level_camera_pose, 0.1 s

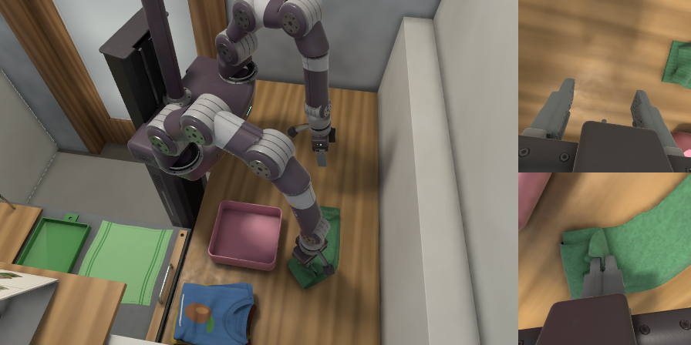R 138 1117 424, 1 100 0, 78 0 63, 4. L 207 1021 762, 20 98 -5, -18 -2 -98, 68. Base. Camera 1957, -1 83 56, 100 1 0
R534779356501600500578500563004 L552755440520598495482498402068 B500500500

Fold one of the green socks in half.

R535780356501600499577500564001 L551753447519598496482499402070
